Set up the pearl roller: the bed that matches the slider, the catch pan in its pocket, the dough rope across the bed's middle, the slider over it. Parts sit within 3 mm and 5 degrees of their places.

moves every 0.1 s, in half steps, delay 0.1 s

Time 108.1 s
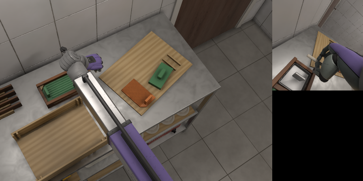C565 R471822427497600507583499556000t518538604i519556603m507532573r492529566l483531558e470771386

R390510442505502503500
R395520445502502504500
R404530450502502504500
R420544458
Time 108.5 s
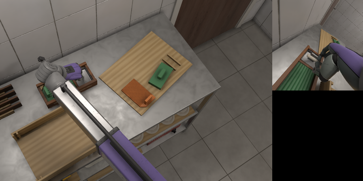C565 R453826418495599509584499555000t518538604i519556603m507532573r492529566l483531558e452774377

R438556467501500503500
R462558478501500503500
R481550488
R496530495
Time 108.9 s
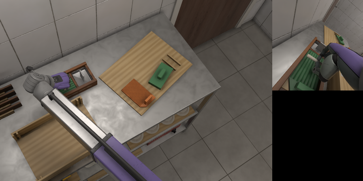C565 R444837413495599510584499555000t518538604i519556603m507532573r492529566l483531558e444784373

R500510500
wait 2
R503498499
hold
R504498500
hold
